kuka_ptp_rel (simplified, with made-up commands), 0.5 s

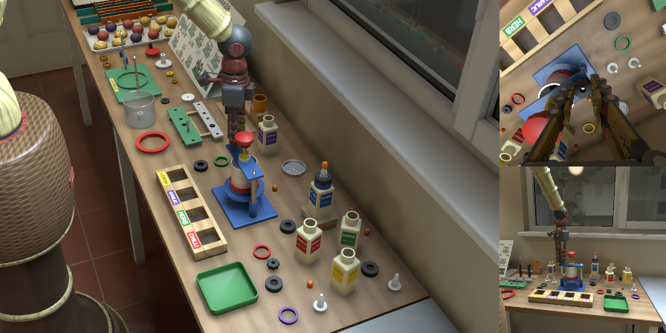R joints 1 26 29 85 0 41 14, 643 -6 1040, 0 0 -100, 26 97 0, 25. Torso joints 378. Base. Camera 516 -1274 2001, 10 76 -64, 99 -12 1

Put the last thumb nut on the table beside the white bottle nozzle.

PTP_REL {A1 -0.34, A2 -3.12, A3 -2.24, A4 0.17, A5 0.01, A6 5.20, A7 0.32}
GRIP(21.5)
